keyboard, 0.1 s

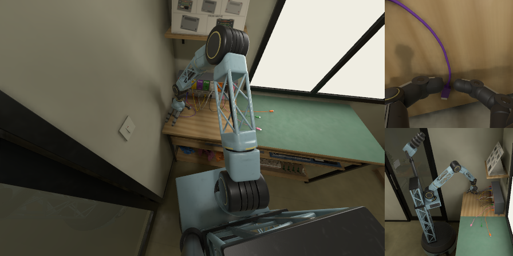R -118 829 730, -13 99 4, -51 -3 -86, 14, tips 0 -20 158, 30 125 157, 0 18 160, -30 125 157. Base. Camera 1625, 0 82 58, 100 0 0

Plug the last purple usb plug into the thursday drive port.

> a1 f1 e1 x1
